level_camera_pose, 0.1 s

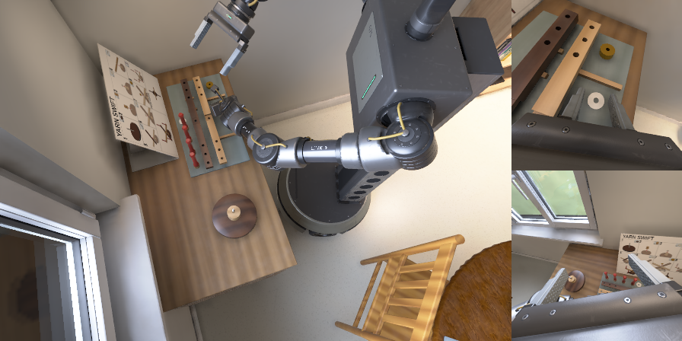R -106 624 566, -60 57 -56, -69 0 73, 110. L -136 1119 759, -33 72 61, 88 0 47, 43. Base. Camera 1142, 2 93 37, 100 -2 0
R474656392440557444431500573110 L466780440467572561588500547043 B500500500

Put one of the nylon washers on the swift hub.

R473656392440557444431500573110 L466780440468573561588500547005
